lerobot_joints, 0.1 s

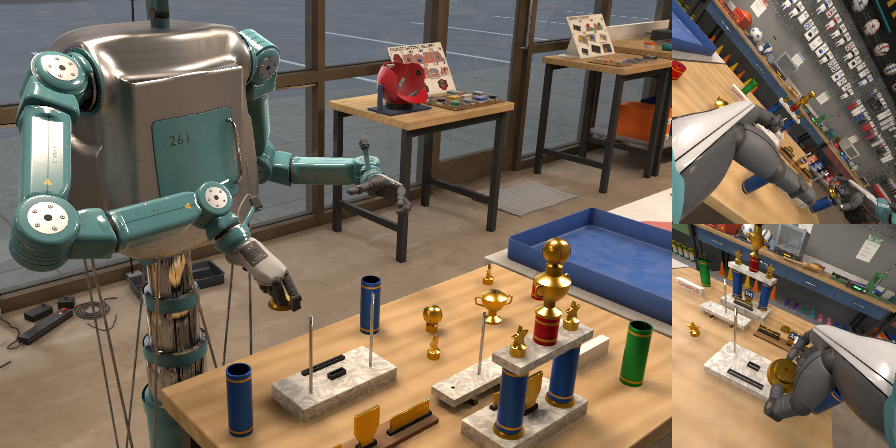R joints 49 36 -83 120 10 -76 107, 411 -62 170, 8 36 -93, 97 -23 0, 28, tips 16 18 107, 16 77 107, 6 45 63. L joints -20 13 39 102 110 -73 10, 323 328 247, 25 -97 3, -96 -24 14, 96, tips 15 12 123, 21 -106 124, 4 -106 125. Torso joints 437. Base. Camera 1222 -909 781, -59 72 -36, 77 64 1
{"right_j1.pos": 49.1, "right_j2.pos": 36.1, "right_j3.pos": -82.7, "right_j4.pos": 120.5, "right_j5.pos": 10.5, "right_j6.pos": -76.4, "right_j7.pos": 106.9, "right_grip.pos": 29, "right_thumb_x.pos": 16.0, "right_thumb_y.pos": 18.0, "right_thumb_z.pos": 107.2, "right_index_x.pos": 16.0, "right_index_y.pos": 77.3, "right_index_z.pos": 107.4, "right_middle_x.pos": 6.5, "right_middle_y.pos": 44.5, "right_middle_z.pos": 62.7, "left_j1.pos": -19.9, "left_j2.pos": 13.3, "left_j3.pos": 38.8, "left_j4.pos": 101.7, "left_j5.pos": 110.3, "left_j6.pos": -72.7, "left_j7.pos": 9.8, "left_grip.pos": 100, "left_thumb_x.pos": 15.1, "left_thumb_y.pos": 11.9, "left_thumb_z.pos": 123.1, "left_index_x.pos": 21.2, "left_index_y.pos": -105.6, "left_index_z.pos": 124.3, "left_middle_x.pos": 4.1, "left_middle_y.pos": -106.1, "left_middle_z.pos": 125.3, "t1.pos": 436.7, "forward.pos": 0.0, "left.pos": 0.0, "turn_left.pos": 0.0}

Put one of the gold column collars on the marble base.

{"right_j1.pos": 53.0, "right_j2.pos": 27.3, "right_j3.pos": -80.2, "right_j4.pos": 113.9, "right_j5.pos": 14.1, "right_j6.pos": -82.0, "right_j7.pos": 107.1, "right_grip.pos": 13, "right_thumb_x.pos": 16.3, "right_thumb_y.pos": 27.3, "right_thumb_z.pos": 104.9, "right_index_x.pos": 17.1, "right_index_y.pos": 68.0, "right_index_z.pos": 104.7, "right_middle_x.pos": 6.5, "right_middle_y.pos": 44.6, "right_middle_z.pos": 62.6, "left_j1.pos": -19.9, "left_j2.pos": 13.3, "left_j3.pos": 38.8, "left_j4.pos": 101.7, "left_j5.pos": 110.3, "left_j6.pos": -72.7, "left_j7.pos": 9.8, "left_grip.pos": 100, "left_thumb_x.pos": 15.1, "left_thumb_y.pos": 11.9, "left_thumb_z.pos": 123.1, "left_index_x.pos": 21.2, "left_index_y.pos": -105.6, "left_index_z.pos": 124.3, "left_middle_x.pos": 4.1, "left_middle_y.pos": -106.1, "left_middle_z.pos": 125.3, "t1.pos": 436.4, "forward.pos": 0.0, "left.pos": 0.0, "turn_left.pos": 0.0}
